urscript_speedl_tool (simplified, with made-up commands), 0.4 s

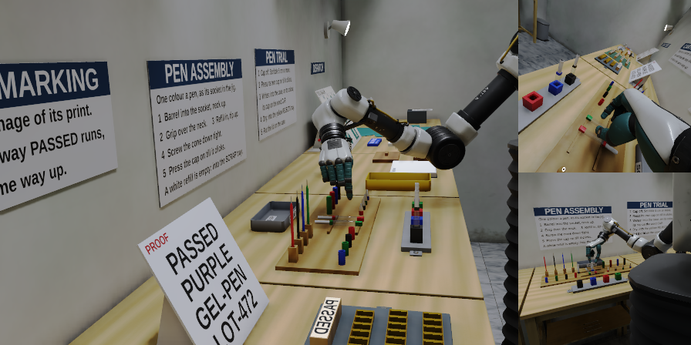R 197 310 1233, 13 97 -21, -16 -19 -97, 6, tips 15 31 124, 15 63 126, 6 43 74, -10 40 66, -21 39 59. Base. Camera 394, -1 20 98, 100 5 0

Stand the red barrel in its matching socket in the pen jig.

speedl(in_tool([-0.048, -0.016, 0.029, 0.20, 0.27, 0.42]), a=5)
rq_move(238)
set_thumb([0.000, 0.000, 0.000])
set_index([0.000, 0.000, 0.000])
set_middle([0.000, 0.000, 0.000])
set_ring([0.000, 0.000, 0.000])
set_little([0.000, 0.000, 0.000])
set_base([0.000, 0.000, 0.000])
